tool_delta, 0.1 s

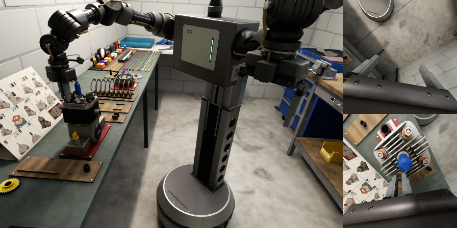R -409 376 786, 0 100 0, 89 0 -45, 12. L 214 216 425, 0 100 0, 65 0 -76, 110. Base. Camera 1442, 2 49 87, 100 -5 0

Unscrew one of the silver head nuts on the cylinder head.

R501500499500500436488 L500500500 B500500500
